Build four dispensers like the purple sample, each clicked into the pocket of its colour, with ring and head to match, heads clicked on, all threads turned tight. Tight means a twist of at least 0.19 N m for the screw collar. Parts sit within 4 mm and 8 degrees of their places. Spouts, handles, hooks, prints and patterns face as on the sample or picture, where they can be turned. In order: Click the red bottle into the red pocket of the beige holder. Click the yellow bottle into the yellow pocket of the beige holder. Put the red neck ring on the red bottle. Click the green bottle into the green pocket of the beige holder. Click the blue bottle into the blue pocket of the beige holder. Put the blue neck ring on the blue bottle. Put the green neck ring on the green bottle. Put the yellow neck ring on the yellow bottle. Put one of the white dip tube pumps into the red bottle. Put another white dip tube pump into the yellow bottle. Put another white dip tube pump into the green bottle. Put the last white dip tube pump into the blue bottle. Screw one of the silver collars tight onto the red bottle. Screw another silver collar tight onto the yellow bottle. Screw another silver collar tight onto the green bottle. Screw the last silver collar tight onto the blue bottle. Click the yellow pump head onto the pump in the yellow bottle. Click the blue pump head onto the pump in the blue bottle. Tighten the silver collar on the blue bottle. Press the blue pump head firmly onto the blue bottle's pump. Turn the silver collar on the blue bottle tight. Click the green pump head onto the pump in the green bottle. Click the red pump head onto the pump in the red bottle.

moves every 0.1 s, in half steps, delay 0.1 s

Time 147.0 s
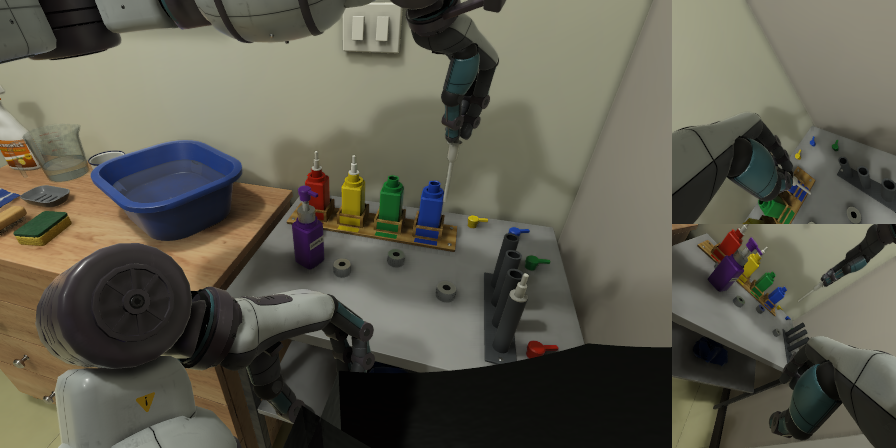C534 R496601312534592483568488573050t522523654i530593655m506593654e487626220 L546556397500600499430499428001t521453653i530432654m506433654e412511386

L449504597502486499500e460502499
L451508596500488500500e464504499
L454510590500490500500e471504498
L460514579500490500500e475506499
L471518556
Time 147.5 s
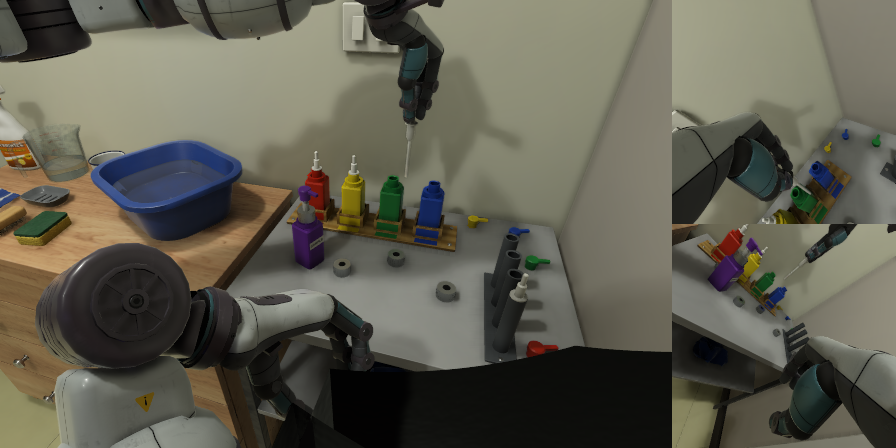C534 R496601312534592483568488573050t522523654i530593655m506593654e487626220 L532557423500600499439499421000t521453653i530432654m506433654e401511386

L483522535503496501500
L493516514
L498510505t503491498i499508498m500501500
hold
hold
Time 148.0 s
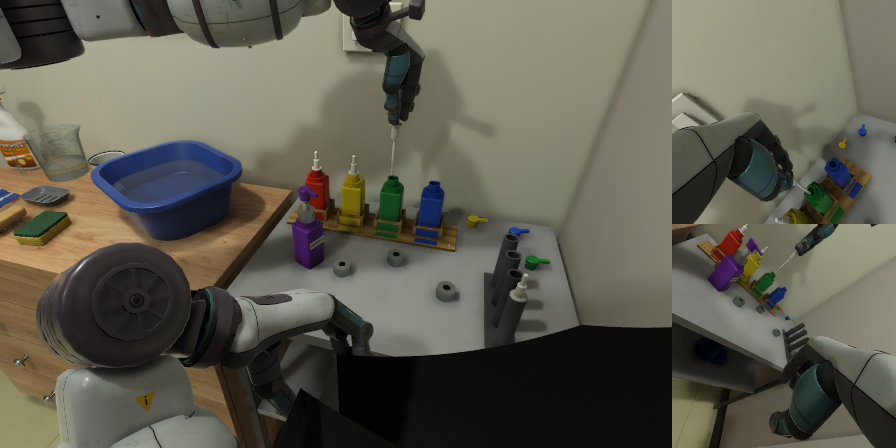C534 R496601312534592483568488573050t522523654i530593655m506593654e487626220 L529561430500600500442499419001t521453653i530432655m506433654e400513386

hold
hold
L501502497505500496500
L504508494507500492500
L502520495506500495500
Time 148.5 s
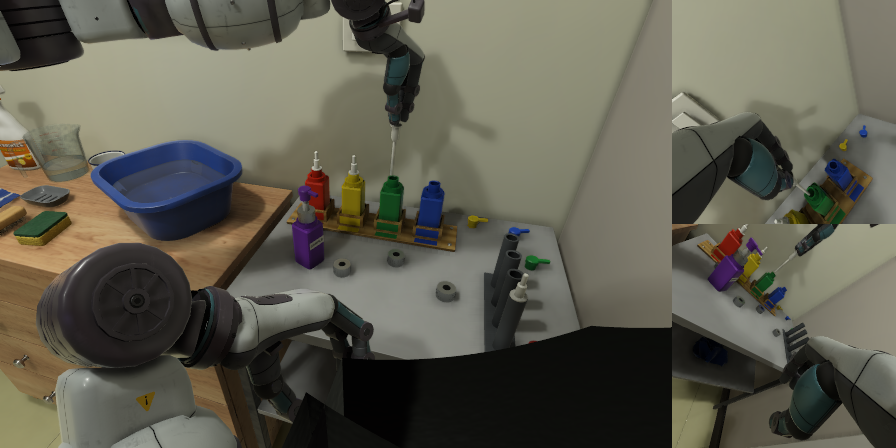C534 R496601312534592483568488573050t522523654i530593655m506593654e487626220 L529562430501600502442502419000t522453653i530432655m505432654e399514386

L501532497
L500554500
L500570500e498528496
L500572500e498528496
L500564500e500528496
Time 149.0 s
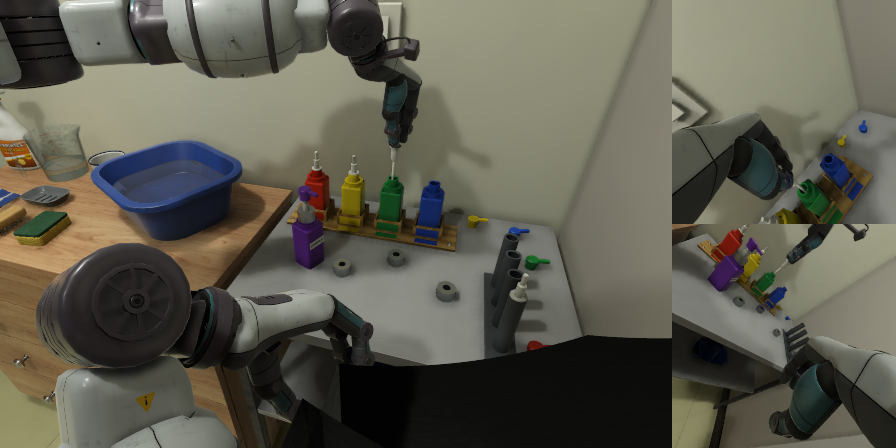C534 R496601312534592483568488573050t522523654i530593655m506593654e487626220 L529574429503600503442504419000t522453653i530432655m505432654e398520385

L500558500e501528497
L500548500e501524497
L500540500e501520497
L500532500e501514497
L500524500
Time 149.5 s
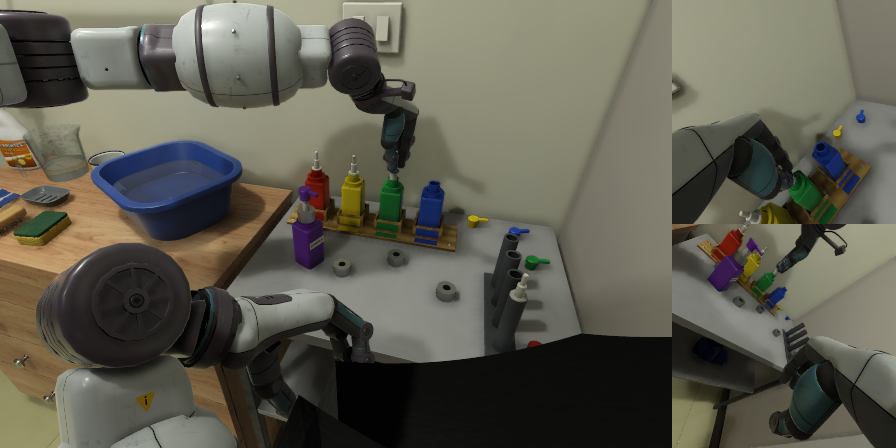C534 R496601312534592483568488573050t522523654i530593655m506593654e487626220 L529587429503600504442505419000t522453653i530432655m505432654e398526384

L500516500t501492498i500509497
L500506500
L500502500
hold
hold
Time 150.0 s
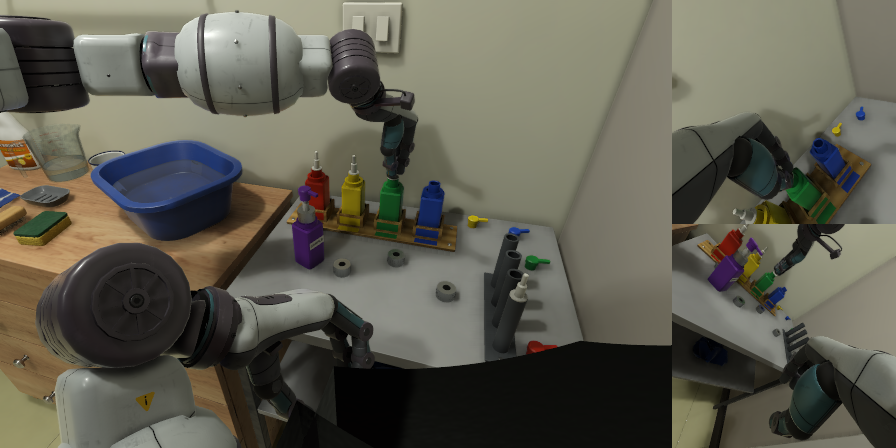C534 R496601312534592483568488573050t522523654i530593655m506593654e487626220 L529590429503600504442505419000t521453653i530434655m505432654e398528384

L500502500t501490497i499506498m501504499
L500508500
L500510500
L500500500
hold
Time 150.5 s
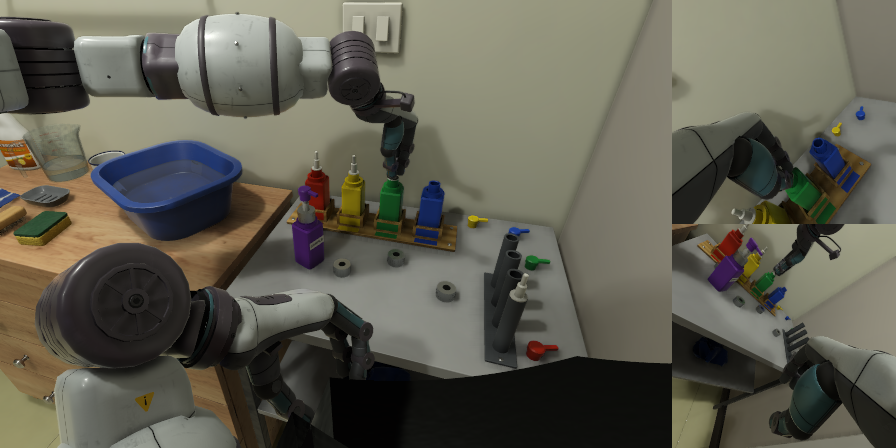C534 R496601312534592483568488573050t522523654i530593655m506593654e487626220 L529590429503600504442505419000t521453653i530434655m506432655e399528384

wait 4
Lm500504498
Lt501493498i500504498m500502499
Lt500501499i500496499m500495499
Lt500509500i500485501m500489500
Lt500512500i500486501m500489500
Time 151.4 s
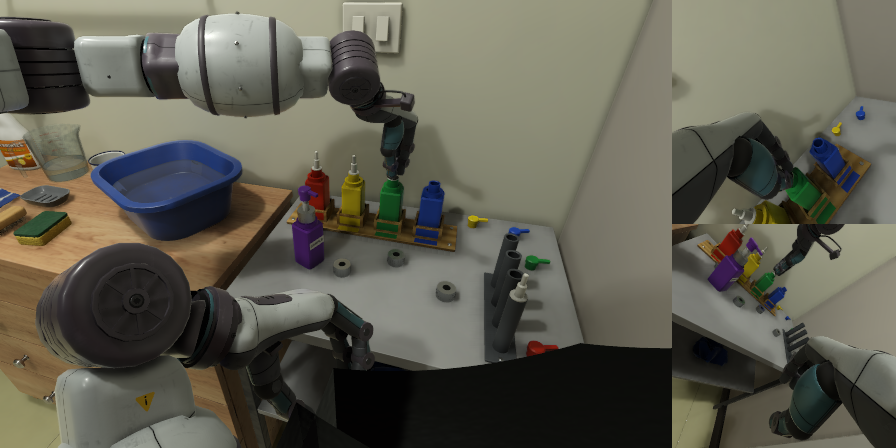C534 R496601312534592483568488573050t522523654i530593655m506593654e487626220 L529590429503600504442505419002t521453653i530432654m506430654e399528384

Li500488500m500490500
Li500497499m500496500
hold
hold
hold
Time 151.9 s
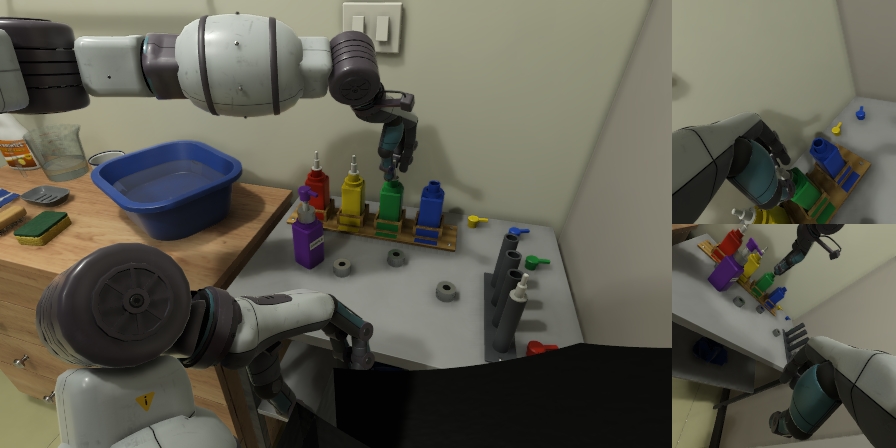C534 R496601312534592483568488573050t522523654i530593655m506593654e487626220 L529590429503600504442505419025t521464653i530419654m506419654e399528384

hold
L500486500
L501470497
L503446492500498500500
L508434479
L520434453500496500500e513468505
L531450425498496501500e525472506
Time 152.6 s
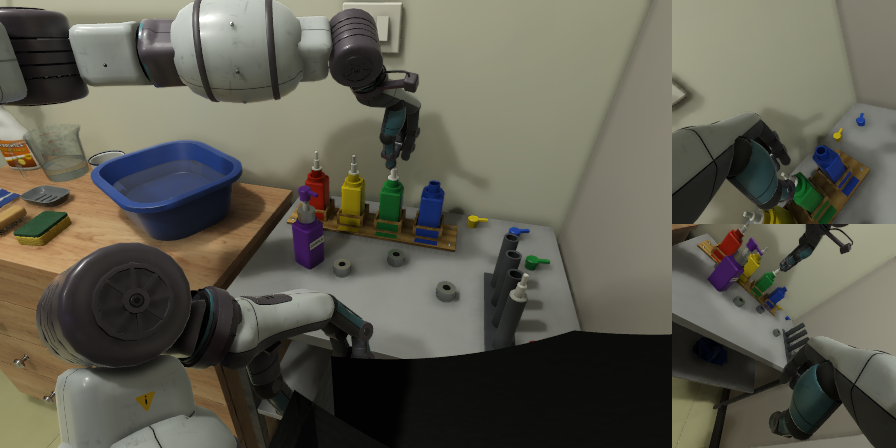C534 R496601312534592483568488573050t522523654i530593655m506593654e487626220 L530579427503600504443505418025t521465653i530419654m506419654e399523385

L539468409498494501500e536484505
L540484402499494503500e544496504
L541494399499494503500e549500501
L541500399498494501500e554502501
L543506400496494502500e559506499
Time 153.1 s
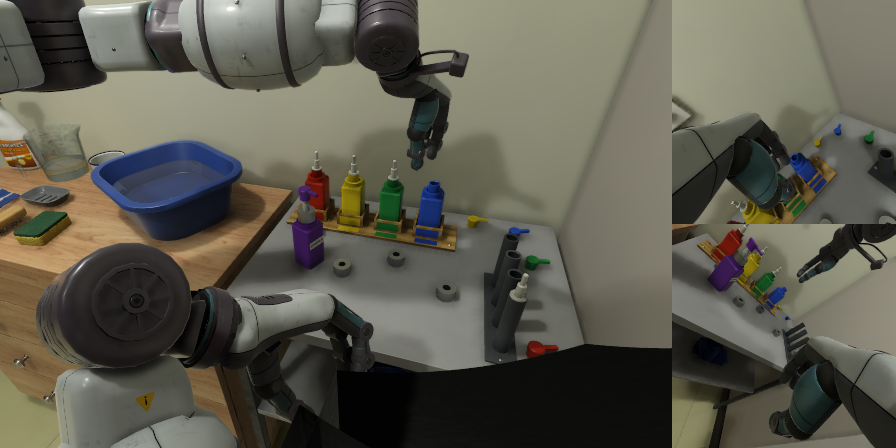C534 R496601312534592483568488573050t522523654i530593655m506593654e487626220 L539573405502600503446504416025t521465653i530419654m506419654e407521386

L542510398496494502500e565508498
L543506400498494501500
L541516399499494503500
L541514401499494503500
L540518402497494504500e577512485
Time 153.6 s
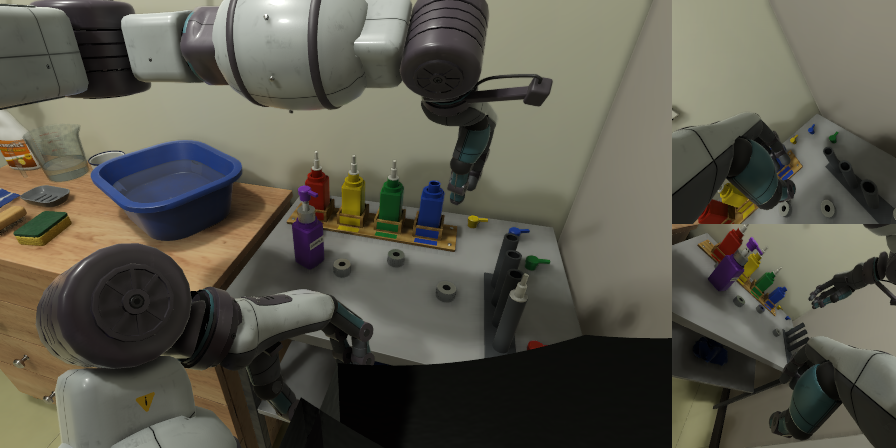C534 R496601312534592483568488573050t522523654i530593655m506593654e487626220 L551575376501600502452502412025t521465653i530419654m506419654e428525384

L540522402e576512484
L540522403498496501500e576516479
L536526412498496501500e571524477
L531526425498496501500e562520477
L522530448
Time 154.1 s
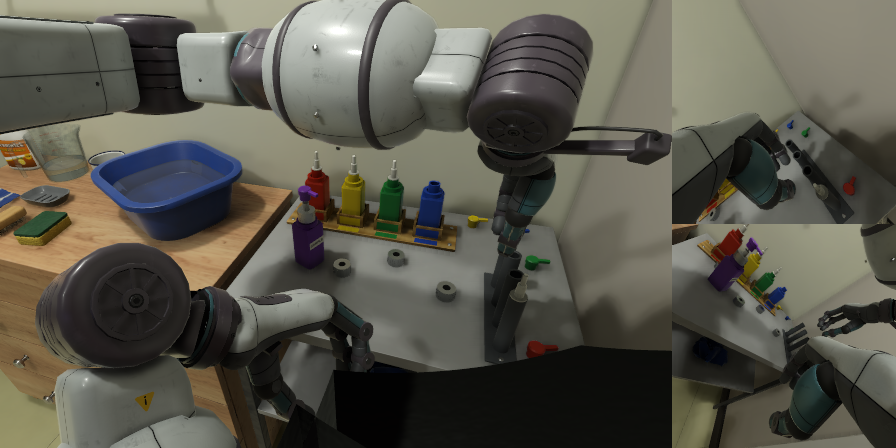C534 R496601312534592483568488573050t522523654i530593655m506593654e487626220 L560580354501600501455501411025t521465653i530419654m506419654e443528380

L512526470500498500500
L504518489
L500512496
hold
hold
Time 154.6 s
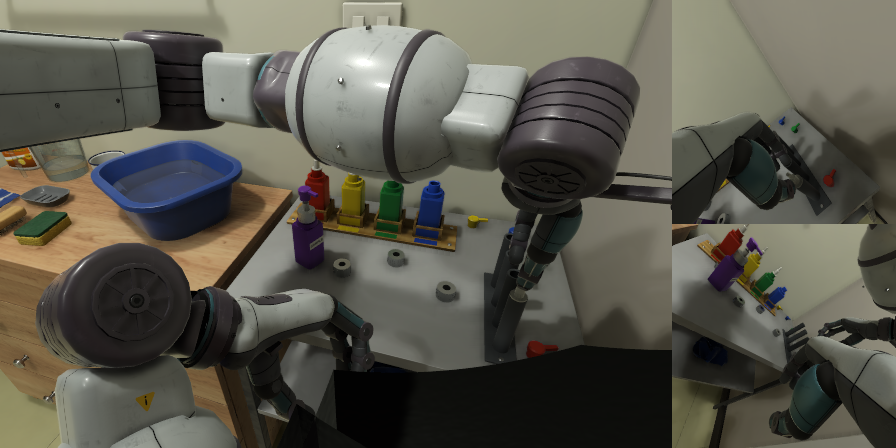C534 R496601312534592483568488573050t522523654i530593655m506593654e487626220 L563586346500600500457500410025t521465653i530419654m506419654e450532377

hold
L500508500
L502516499
L501520497498502501500
L501518497
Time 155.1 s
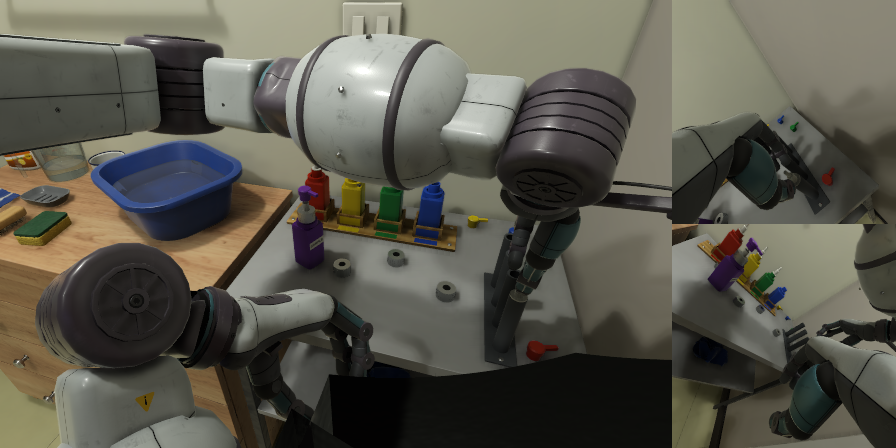C534 R496601312534592483568488573050t522523654i530593655m506593654e487626220 L563588346500600500457500410025t521465653i530419654m506419654e450533377

L502522499
L502524499
L500520500e498506501
L500512500e498500501
hold
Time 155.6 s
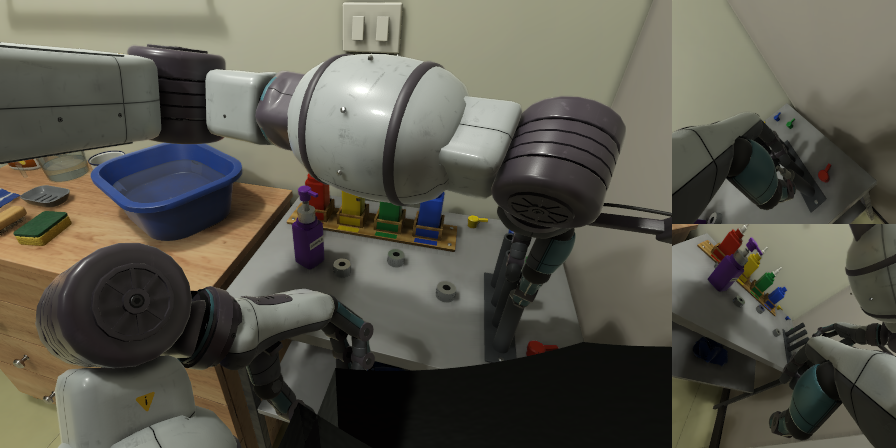C534 R496601312534592483568488573050t522523654i530593655m506593654e487626220 L563594346500600499456499410025t521465653i530419654m506419654e449536376

L500502500
hold
hold
Lt500498500i500501500m500502500
Lt500495500i500504500m500505500
hold
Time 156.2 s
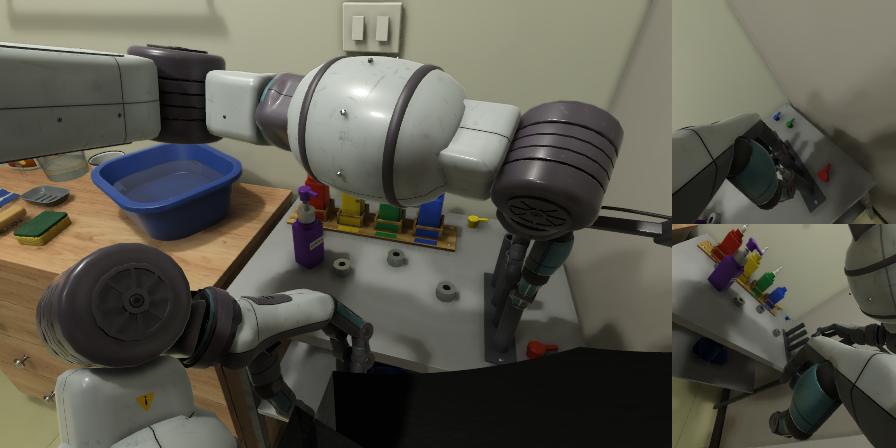C534 R496601312534592483568488573050t522523654i530593655m506593654e487626220 L563594346500600499456499410023t521464653i530420654m506420654e449536376

Lt500496500i500504500m500505500
Lt500496500i500504500m500505500
Lt500496500i500504500m500505500
Lt500496500i500505500m500505500
Lt500496500i500505500m500505500
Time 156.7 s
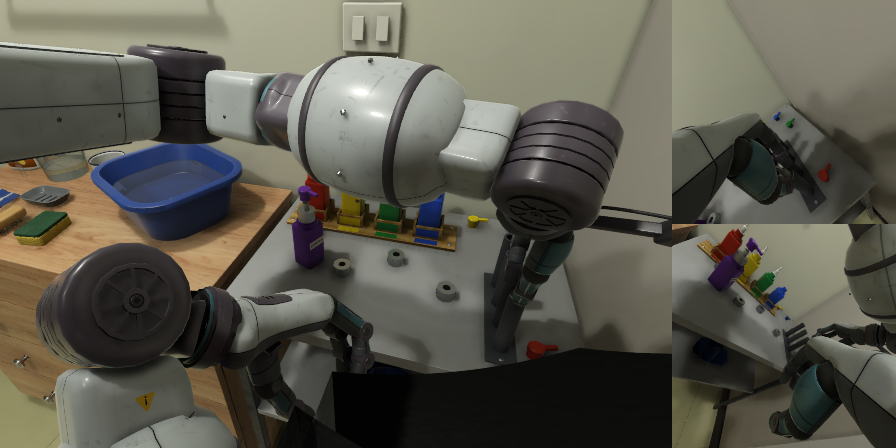C534 R496601312534592483568488573050t522523654i530593655m506593654e487626220 L563594346500600500456499410010t522458653i530426654m506428655e449536376

Lt500496500i500505500m500505500
Lt500498500i500501500m500505500
Lt500498499i500502499m500500499
Lt500495498i500503498m500499499
L500498500t500494498i500504498
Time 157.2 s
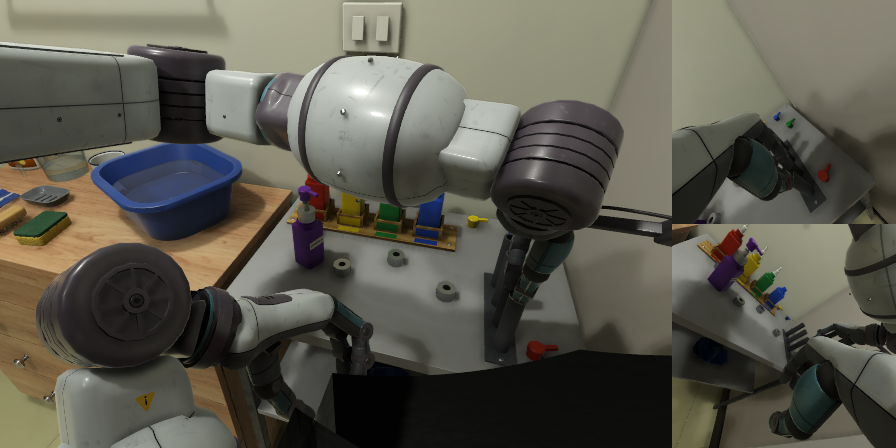C534 R496601312534592483568488573050t522523654i530593655m506593654e487626220 L563594346500600500456499410003t522455653i530429655m506434655e449536376

L500484500
L500466500i499504499m500502500
L500436500t501496499e502466508
L499412498e504452509
L500392500t502495499i500505499e507442510
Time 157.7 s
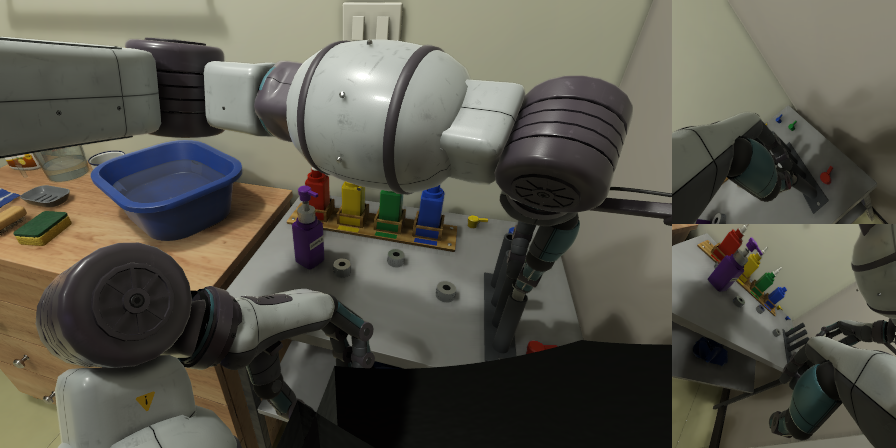C534 R496601312534592483568488573050t522523654i530593655m506593654e487626220 L563587346500600499456499410002t521453653i530430654m505433654e450533377

L499390503i500504499e506442508
L497402517i500505499e495448509
L494422538i500504498e481456511
L488450572e461468516
L482468597e445480519
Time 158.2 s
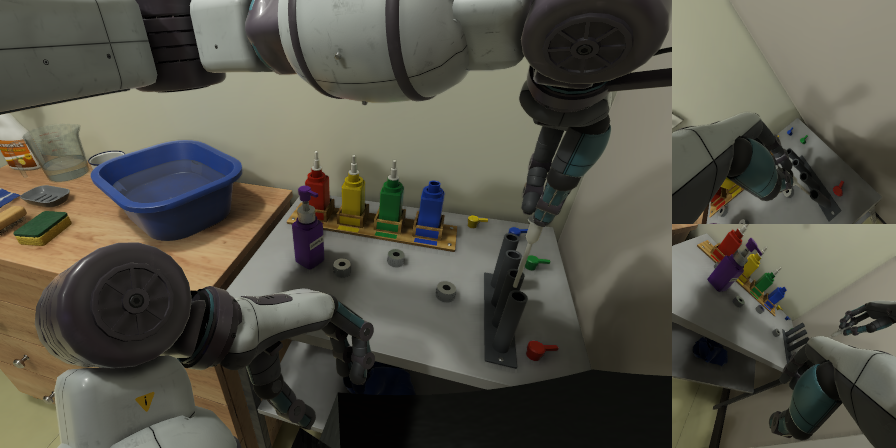C534 R496601312534592483568488573050t522523654i530593655m506593654e487626219 L563562349500600500456500410001t521453653i530430655m505433654e449519379

L479478614t501493498i499505499m501502499e439486520
L480486616e440490518
L480492616e444494513
L480492616t501495498m500502499e450496511
L479496614t501494498e453498509
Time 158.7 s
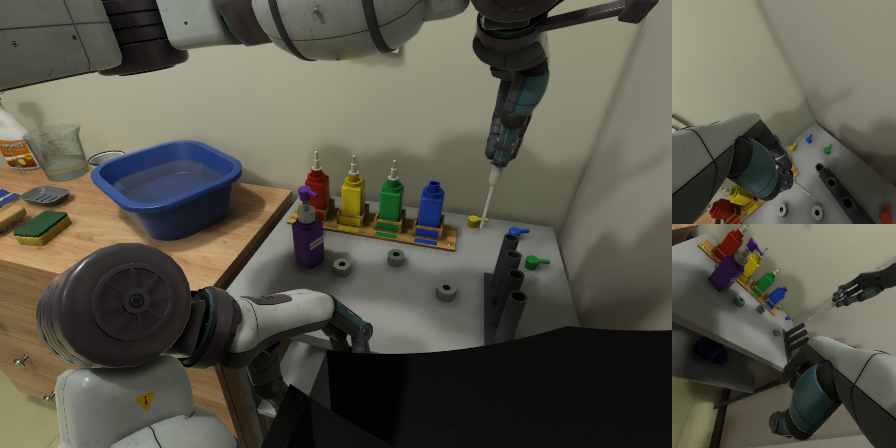C534 R496601312534592483568488573050t522523654i530593655m506593654e487626220 L558556377499600499456499410001t521453653i530430655m506433654e435515384

L479502614t501493498i500506498m500503499e457500507
L482500615t502491498i500507498e465498506
L482504615e470502503
L482510606e477506502
L482510597e481504502
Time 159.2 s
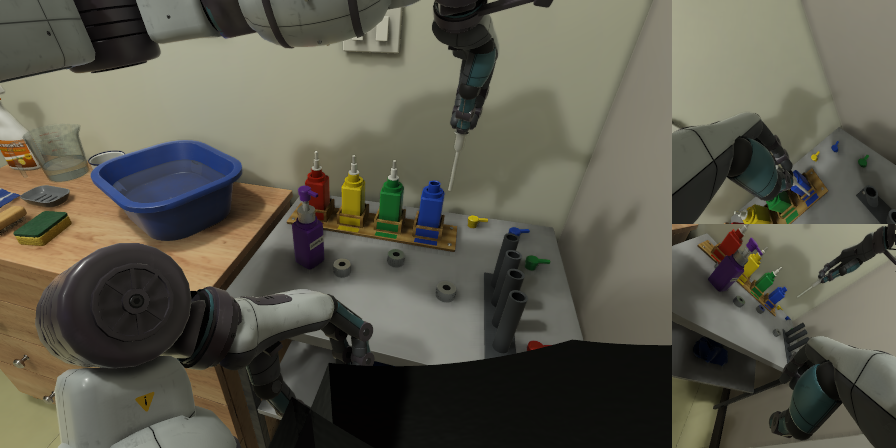C534 R495601312534592483568488573050t522523654i530593655m506593654e487626220 L552556407499600499456499410001t522453653i530431655m506434654e426515385

L486522573e487510502
L492522548
L499518521
L501512506t501495498i500505498m500502499
L502504499
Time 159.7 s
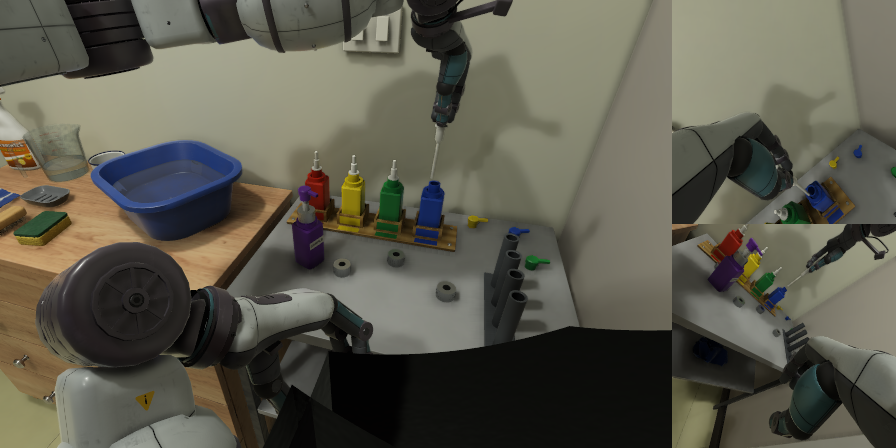C534 R496601312534592483568488573050t522523654i530593655m506593654e487626220 L549561424500600499456499410001t522453653i530431655m506433654e423517385

hold
Lt501494498m500501499
hold
L500502500
L501504497503500496500
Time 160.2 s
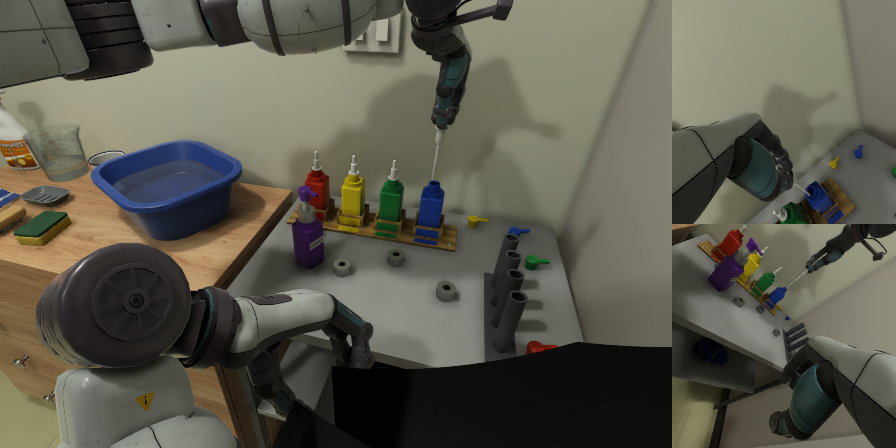C534 R496601312534592483568488573050t522523654i530593655m506593654e487626220 L549561424500600499456499410001t522454653i530431655m506433654e423517385

L501504497505500496500
L501506497506500495500
L501508497506500495500
L502520499
L501534502
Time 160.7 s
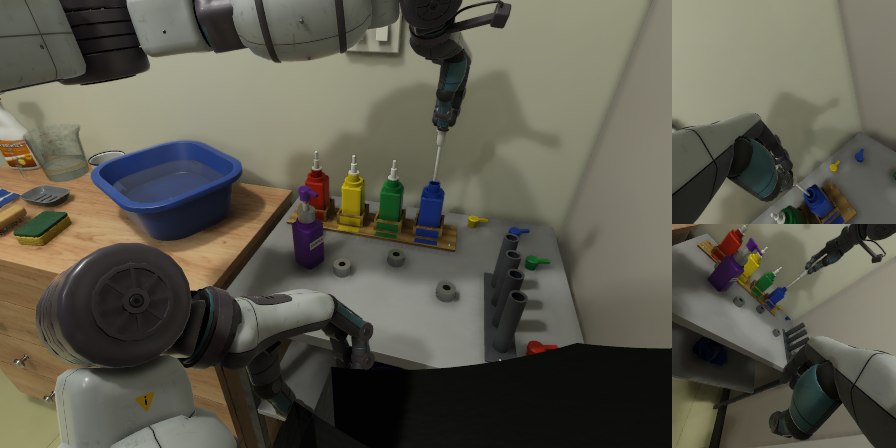C534 R496601312534592483568488573050t522523654i530593655m506593654e487626220 L550563423504600504456505410001t522453653i530431655m506433654e421520385

L500556500e496524497
L500570500e496530497
L500572500e497532495
L500566500e497534495
L501554502e497526495
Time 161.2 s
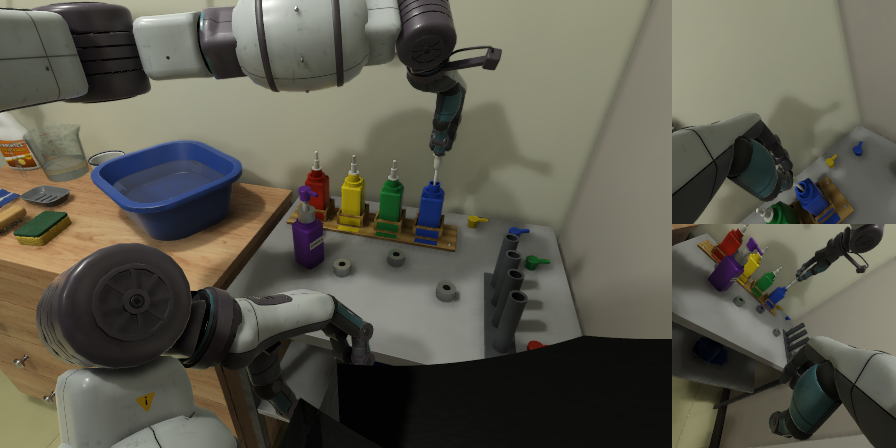C534 R496601312534592483568488573050t522523654i530593655m506593654e487626220 L550577423503600504456505410001t522453653i530431655m506433654e421526385

L499554498e500526496
L500538500e498520496
L500532500e499516498
L500524500
L500512500
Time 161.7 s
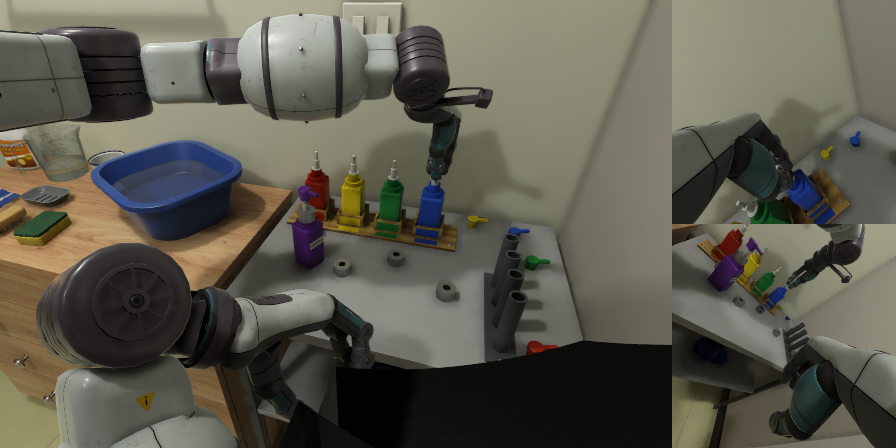C534 R496601312534592483568488573050t522523654i530593655m506593654e487626220 L550589423504600504456505410001t522453653i530431655m506433654e421532383

L500506500
hold
hold
hold
L500502500
L500508500
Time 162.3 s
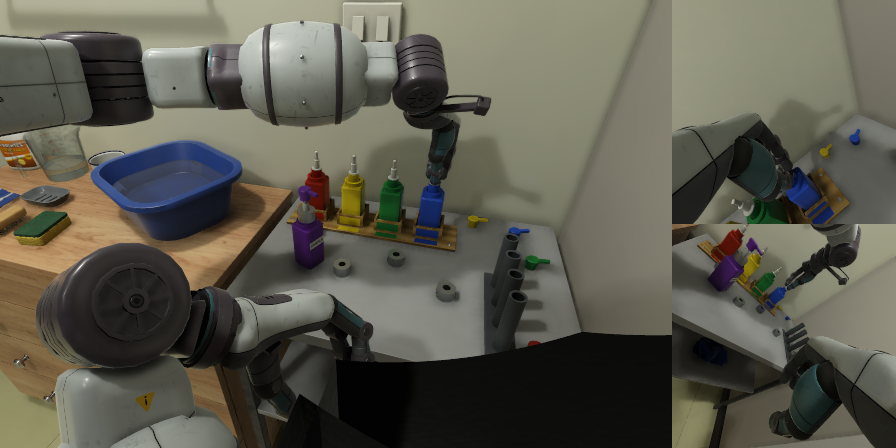C534 R496601312534592483568488573050t522523654i530593655m506593654e487626220 L550590423504600504456505410001t522453653i530431655m506433654e421532383

L500510500
L500500500
Lt502493498i499505498m500501500
hold
hold
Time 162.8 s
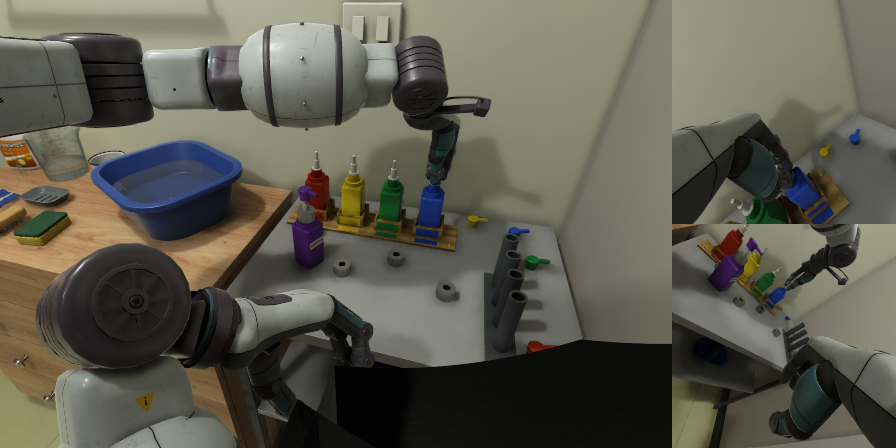C534 R496601312534592483568488573050t522523654i530593655m506593654e487626220 L550591423504600504456505410001t522453653i530431654m506433654e421533383

hold
hold
Lt502494499
Lt501497499i500502499
Lt499500500i500499500m500499500
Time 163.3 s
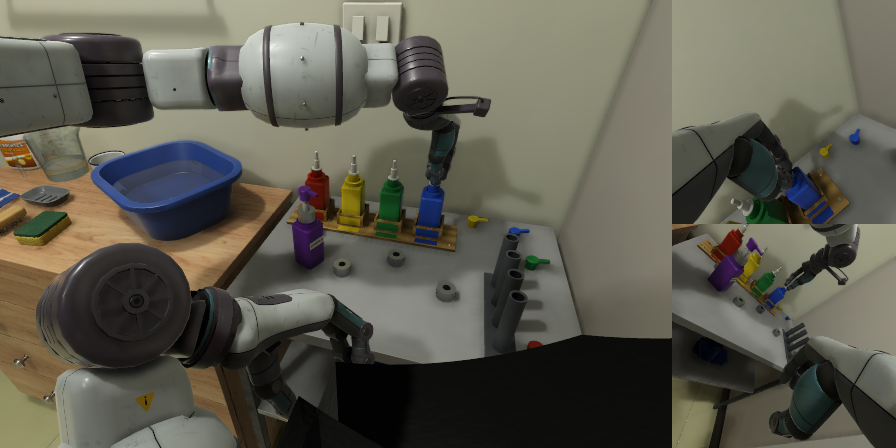C534 R496601312534592483568488573050t522523654i530593655m506593654e487626220 L550591423504600504456505410001t522453653i530431654m505433654e421533383

Lt500501500
Lm500499500
Lt500501500i500499500m500499500
Lt500502500i500498500m500498500
L500500500500498500500t500506500i500494500m500493500
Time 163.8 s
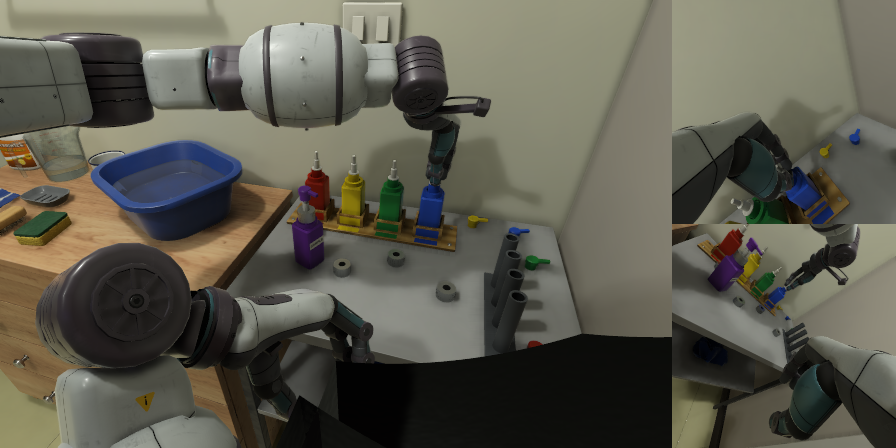C534 R496601312534592483568488573050t522523654i530593655m506593654e487626220 L550591423504600504456505410004t522455653i530429655m505432654e421533383

Lt500510500i500490500m500486500
Li500492500m500488500
Lt499505500m500494500
L500498500t499501500i499500500
L500486500t500503500i500497500m500498500
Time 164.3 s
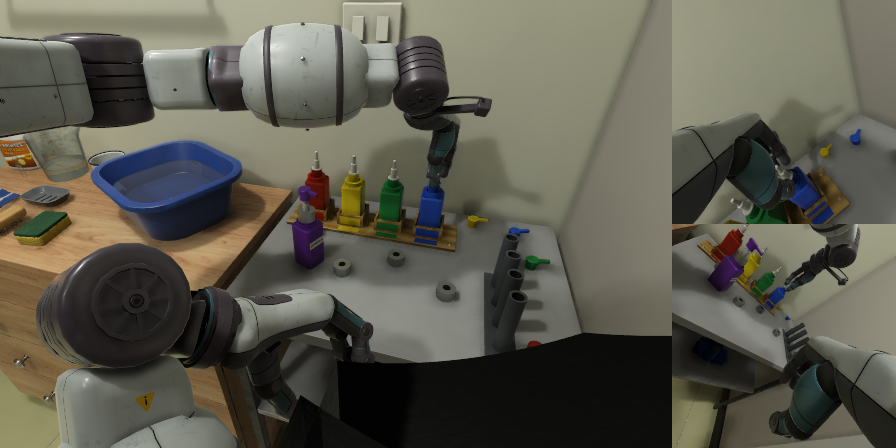C534 R496601312534592483568488573050t522523654i530593655m506593654e487626220 L550591423504600504457505410024t522464653i530419654m505419654e421533383

L499470498t500506500i500494500m500494500
L496444495t500508500i500492500m500492500
L490428489i500494500e488464508
L477442475e477468507
L462476458496502502500e462486505
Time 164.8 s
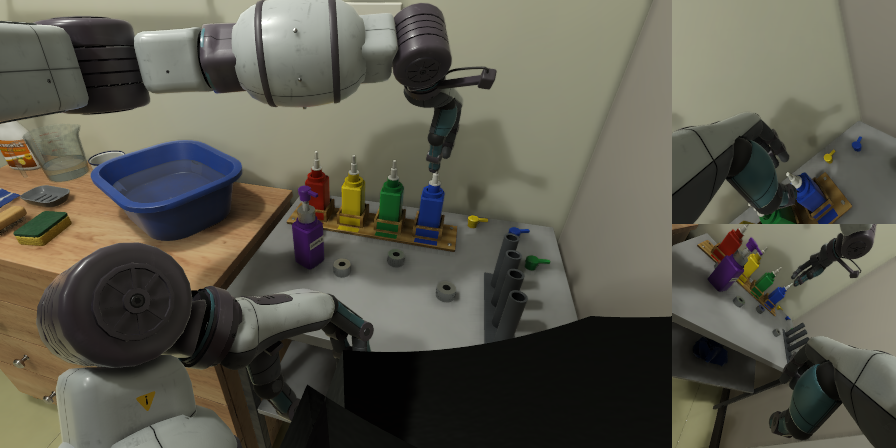C534 R496601312534592483568488573050t522523654i530593655m506593654e487626220 L549579422504600504457506410039t521472653i530412654m505411654e420528384

L449516444e452510501
L444546438497500504500e445524497
L444570438497500504500e450534493
L450580442497500504500e456538492
L459592451497500504500e464544490
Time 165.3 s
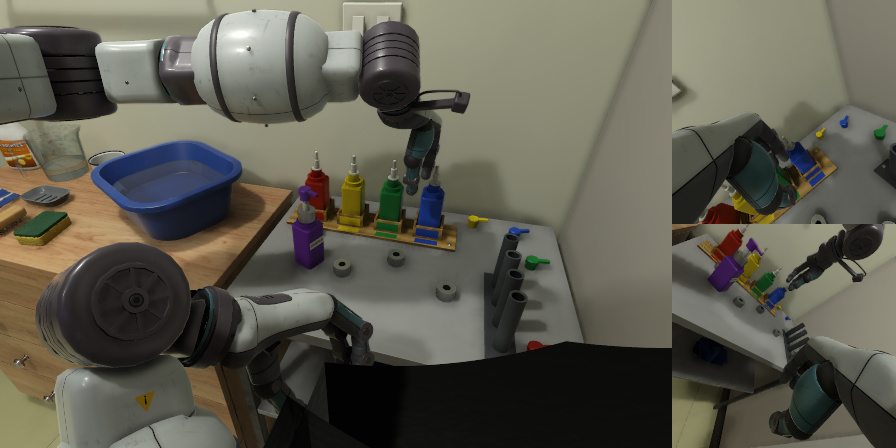C534 R496601312534592483568488573050t522523654i530593655m506593654e487626220 L535587407502600502456503410040t521472653i530411654m505411654e407531384

L467598463497500504500e474548488
L480594476496500502500e485544487
L490588487496500502500e497538488
L496568495
L500546500
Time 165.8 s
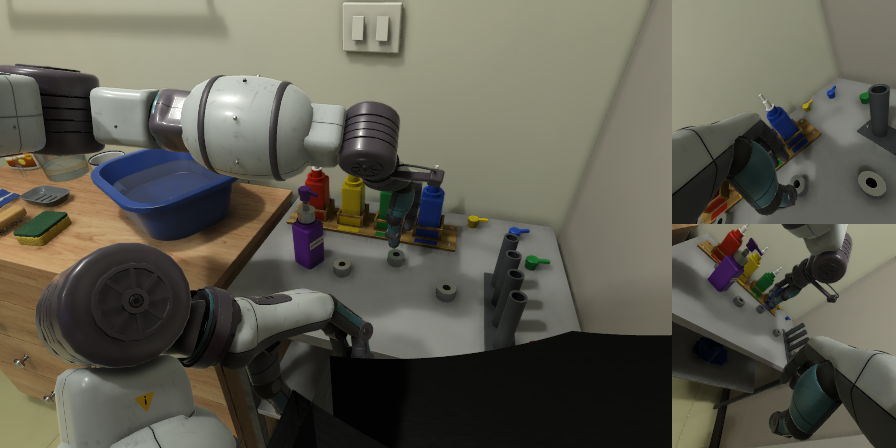C534 R496601312534592483568488573050t522523654i530593655m506593654e487626220 L529612399500600500456500410040t521472653i530411654m505411654e402543381

L500526500
L500512500
hold
hold
hold
L500508500
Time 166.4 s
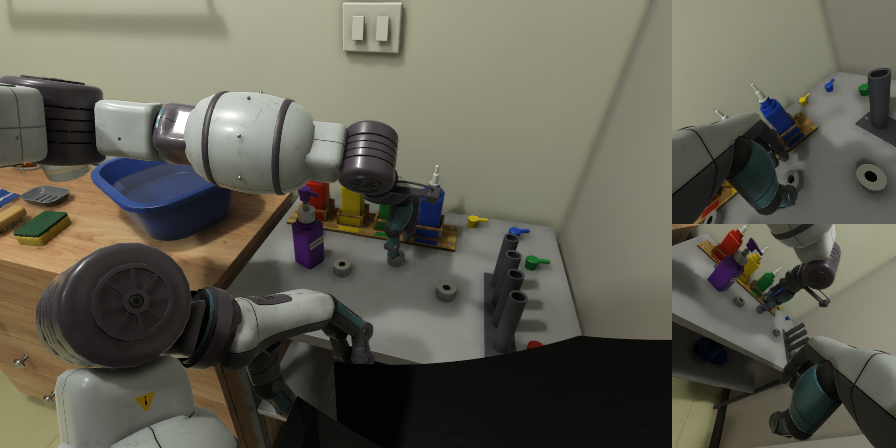C534 R496601312534592483568488573050t522523654i530593655m506593654e487626220 L529616400500600500456500410040t521472653i530411654m505411654e402545380

L499516498
L497520499498500501500
L498518501
L498522501
L500526500
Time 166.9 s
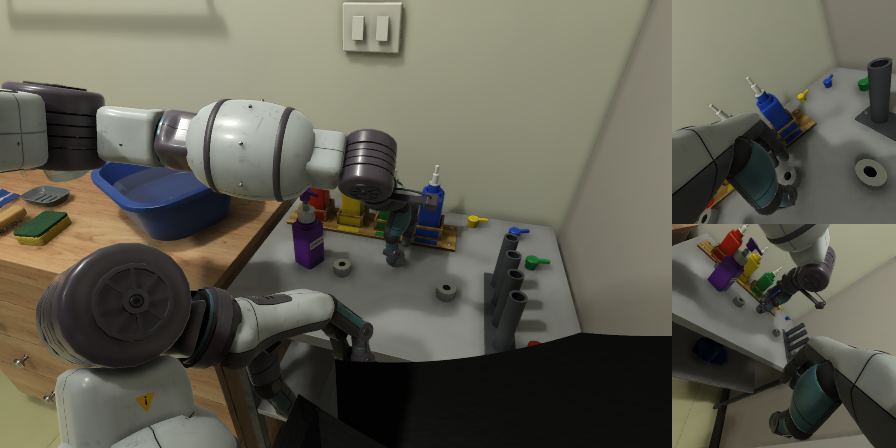C534 R496601312534592483568488573050t522523654i530593655m506593654e487626220 L529620399500600499456499410040t521472653i530411654m505411654e402548379

L500522500e504504498
L500514500
L500506500
hold
hold
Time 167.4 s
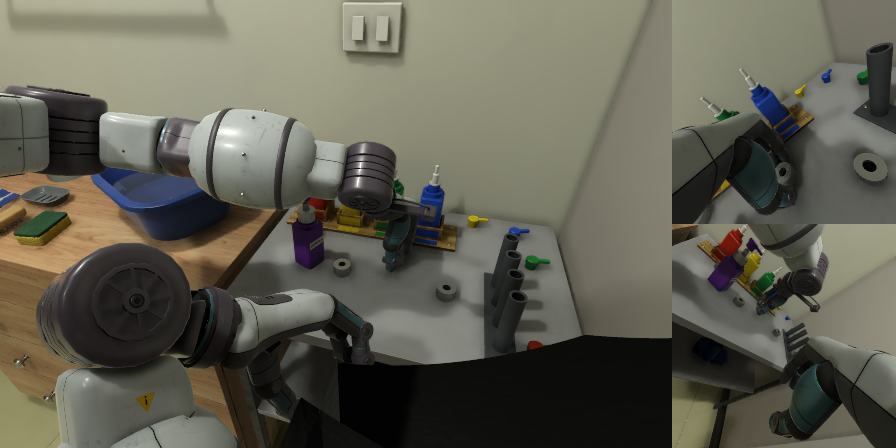C534 R496601312534592483568488573050t522523654i530593655m506593654e487626220 L529624399500600499456499410040t521472653i530411654m505411654e402549379

hold
Lt500497500i500503500m500503500
Lt500495500i500505500m500505500
hold
Lt500496500i500505500m500505500
Lt500497500i500505500m500505500
Lt500497500i500505500
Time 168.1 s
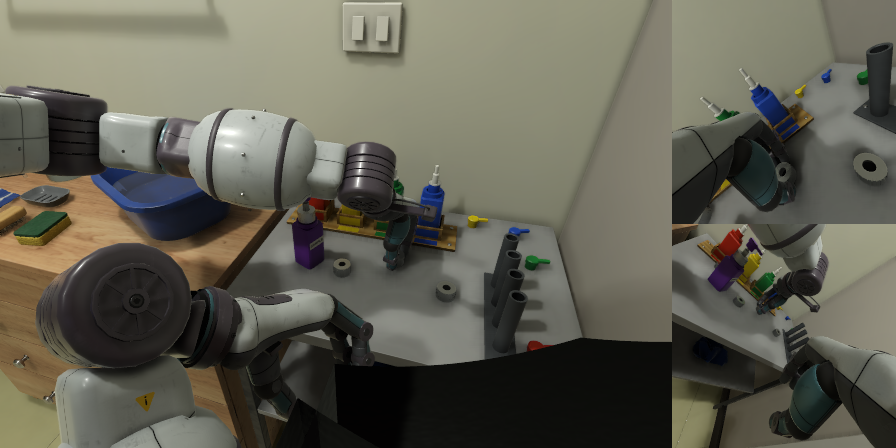C534 R496601312534592483568488573050t522523654i530593655m506593654e487626220 L529624399500600499456499410030t521467653i530417655m505417654e402549379

Lt500502500i500499500m500505500
Lm500505500
hold
Lt500496500i500503500m500499500
Lt501491499i500506499m501499500
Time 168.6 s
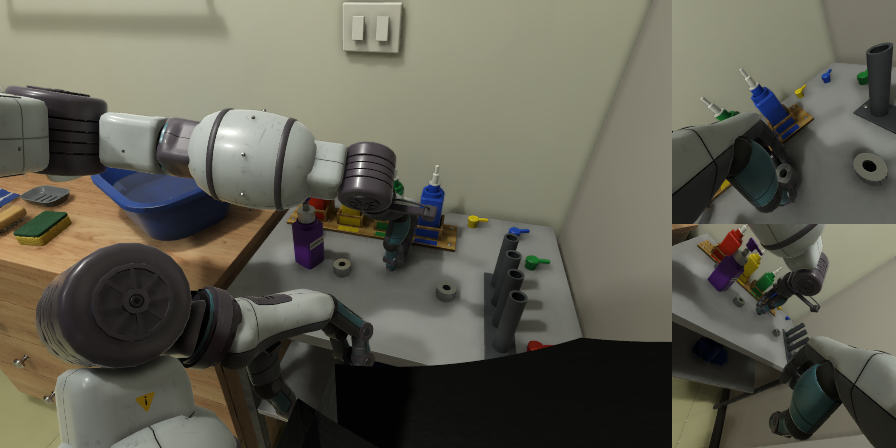C534 R496601312534592483568488573050t522523654i530593655m506593654e487626220 L529624399500600499456499410029t521469653i530417655m505423654e402549379

hold
Lt500493499i500505499m500502499
Lt500493499i500506499m500503499
Lt500492498i500507498
Lt501491498
Lt501490498
